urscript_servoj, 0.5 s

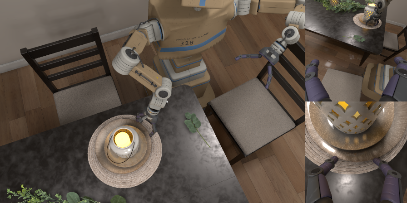R joints 134 35 -141 106 -73 5 -50, 433 -427 27, 13 -37 -92, -94 -35 0, 89, tips 0 -54 146, 0 52 147. L joints 119 52 -81 112 -53 26 -162, 430 117 237, 23 -76 -61, -92 -37 11, 126, tips 0 97 130, 0 -96 132. Torso joints 310. Camera 845 -533 1294, -38 14 -91, 35 94 0
servoj([2.3404, 0.6107, -2.4524, 1.8583, -1.2654, 0.0834, -0.8673]) # right
rq_move(75) # right
set_thumb([0.000, -0.054, 0.146]) # right
set_index([0.000, 0.052, 0.147]) # right
servoj([2.0687, 0.9020, -1.4093, 1.9523, -0.9264, 0.4499, -2.8312]) # left
rq_move(0) # left
set_thumb([0.000, 0.097, 0.130]) # left
set_index([0.000, -0.096, 0.132]) # left
set_torso([0.310])

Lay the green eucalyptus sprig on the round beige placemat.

servoj([2.3969, 0.6040, -2.4227, 1.8747, -1.3151, 0.1363, -0.8668]) # right
set_index([0.000, 0.054, 0.147]) # right
servoj([2.0708, 0.9027, -1.4080, 1.9538, -0.9275, 0.4507, -2.8294]) # left
rq_move(1) # left
set_index([0.000, -0.097, 0.132]) # left
